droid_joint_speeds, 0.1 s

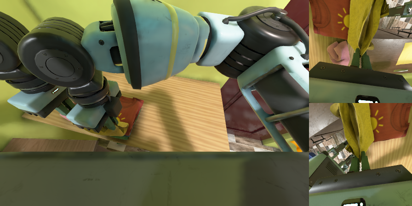R joints 125 -7 -84 99 105 -91 31, 297 124 199, -8 1 -100, 97 -23 -8, 7. L joints 125 62 -83 135 109 -100 -28, 329 254 201, -9 2 -100, -97 23 9, 7. Torso joints 421. Base. Head 0 56. Camera 177 0 487, 56 0 -83, 0 -100 0

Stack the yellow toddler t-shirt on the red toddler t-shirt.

[-0.16, 0.12, 0.00, -0.23, 0.04, -0.03, -0.35, 0.94, -0.08, -0.23, -0.05, -0.35, -0.06, -0.07, -0.20, 0.94, 0.000, 0.000, 0.000, 0.00, 0.00, 0.00]
